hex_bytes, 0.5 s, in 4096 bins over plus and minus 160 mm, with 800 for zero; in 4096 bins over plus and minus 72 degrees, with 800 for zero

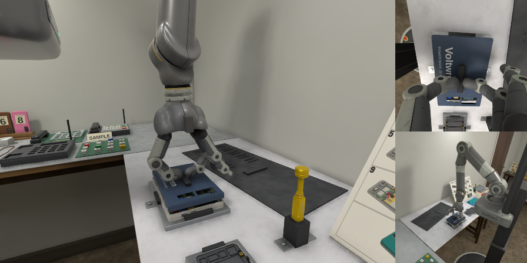R -38 216 448, 2 100 2, 93 -3 37, 7, tips 0 -16 158, 30 95 176, 0 13 160, -30 102 174. Camera 270, -1 24 97, 100 3 0

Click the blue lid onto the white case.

7F87F28E6809800803FFF800800800800800800800800800800800800
